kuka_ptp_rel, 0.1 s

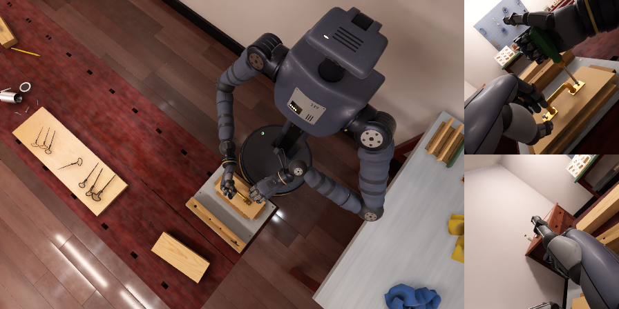R joints 8 28 -41 109 121 -2 -2, 479 20 1066, 12 99 10, 99 -12 3, 0, tips 68 94 80, 22 49 70, 5 49 70, -12 43 67, -29 47 62. L joints 28 41 -74 132 -15 -70 67, 413 48 967, 35 -13 -93, -87 32 -37, 21, tips 14 -29 124, 21 -65 125, 4 -65 125, -12 -65 122, -28 -67 109. Torso joints 811. Base. Camera 601 64 2089, -21 -17 -96, -65 76 1

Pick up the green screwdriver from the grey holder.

R: PTP_REL {A1 3.57, A2 1.05, A3 -0.46, A4 -3.85, A5 4.14, A6 -11.05, A7 -0.61}
L: PTP_REL {A1 0.03, A2 -0.14, A3 -0.03, A4 -0.07, A5 0.00, A6 -0.09, A7 -0.06}
